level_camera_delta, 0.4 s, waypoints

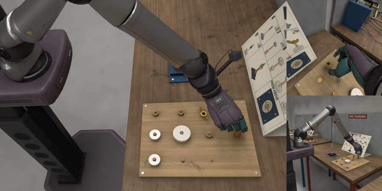R 191 722 417, 36 92 13, 33 0 -94, 31, tips 15 14 124, 15 78 125, 6 44 74, -10 40 66, -21 39 59. Base. Camera 1689, -10 80 59, 99 13 0

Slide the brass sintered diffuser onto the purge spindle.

R505514502500500500493t500505500i500495500m500500500r500500500l500500499 B500500500
